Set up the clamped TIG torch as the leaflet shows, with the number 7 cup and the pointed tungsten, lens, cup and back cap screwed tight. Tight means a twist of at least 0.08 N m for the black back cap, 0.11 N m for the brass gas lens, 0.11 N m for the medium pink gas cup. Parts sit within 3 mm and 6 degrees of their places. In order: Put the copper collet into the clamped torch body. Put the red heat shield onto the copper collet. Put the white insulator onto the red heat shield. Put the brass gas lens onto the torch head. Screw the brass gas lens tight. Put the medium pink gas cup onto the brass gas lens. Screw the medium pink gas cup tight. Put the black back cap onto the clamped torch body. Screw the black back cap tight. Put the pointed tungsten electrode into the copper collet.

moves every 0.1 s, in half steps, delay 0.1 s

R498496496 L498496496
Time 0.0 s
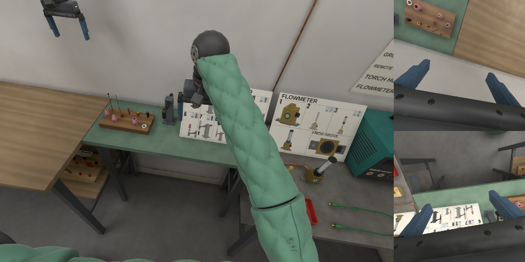C547 R514601353500600500400500505110e552600246 L381588452500600500400500504110e276551381

B499498495
R497496498 B497492482
B494485466
B492478451
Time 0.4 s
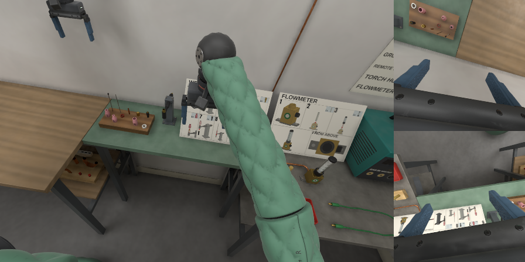C547 R522600344501600500400501510110e556601234 L394588450500600500400500510110e287550384

B490473440
L503496495 B488471434
B488471434
B489473438
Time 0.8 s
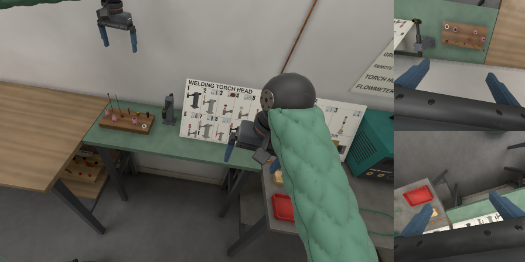C547 R549601310499600500403499526110e562602203 L440588435499600500403499526110e317550388

B490477447
B493484462
B497491480
hold
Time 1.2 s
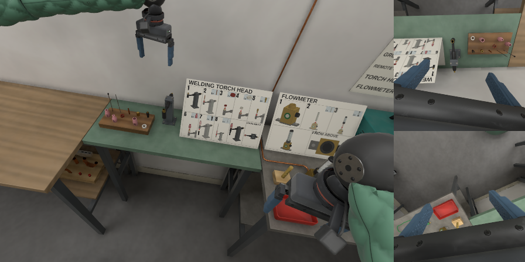C547 R564601279500600500408500538110e564600169 L473588418499600500408499538110e347551388

hold
hold
hold
hold
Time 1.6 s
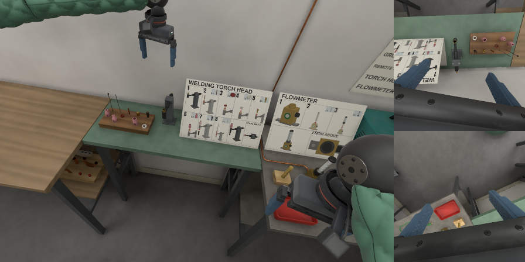C547 R564600279500600500408500539110e564600165 L474589419500600500408500539110e351551388

hold
hold
hold
hold
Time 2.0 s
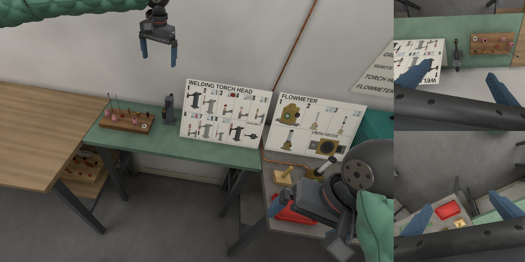C547 R565601278500600500408500539110e564601165 L474588417500600500408500539110e351551387

hold
L486510501500490500460
L472526509503480499460
L449552523503464499460
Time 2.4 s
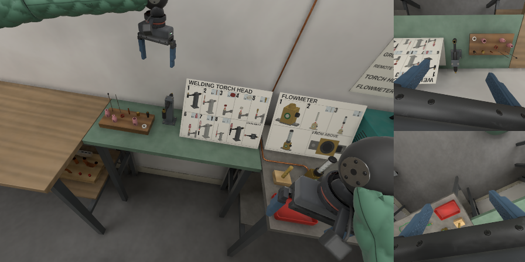C547 R565601279500600500408500539110e564601166 L472590418500600500406500534104e350551388

L431572534504450498460
L418586540505440499460
L417588539505436499460
L418586537504438500466e449530512
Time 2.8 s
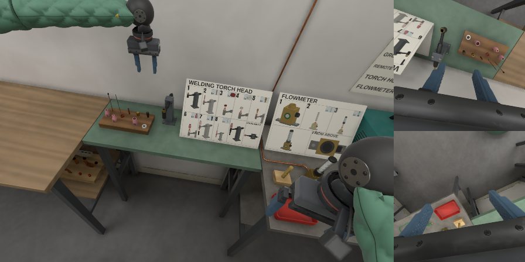C547 R564600279500600500408500539110e564600166 L456609427500600504400500491032e333558392

L418588537504438500500
L418586537506438501500
L418588537505438503500
L420588537503440502500
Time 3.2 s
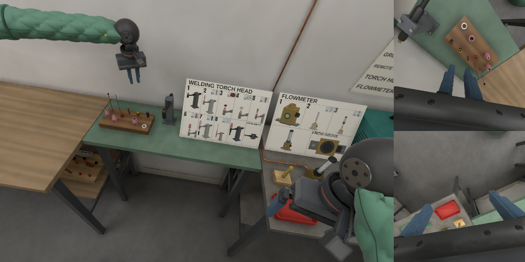C547 R565600279500600500408500539110e564601165 L439628435496600507415500448019e320564394

L424592534503444502500e474538508
L439594524502456504500e484538507
L464592514502474501500e504542509
L483596506502488501500
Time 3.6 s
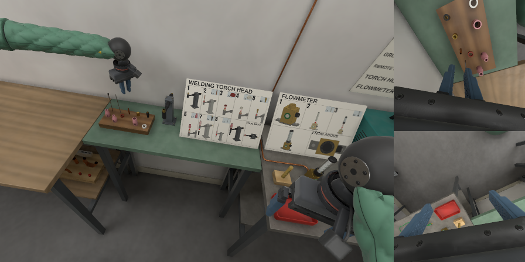C547 R565600279500600500408500539110e564601165 L427649440492599506435500424019e313571395

L493590500
L497566498
L496542500
L496518500
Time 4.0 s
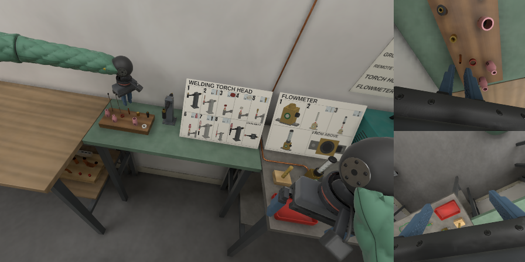C547 R565601279500600500408500539110e564601165 L426664441491599507437500423019e314579396

hold
hold
hold
hold
hold
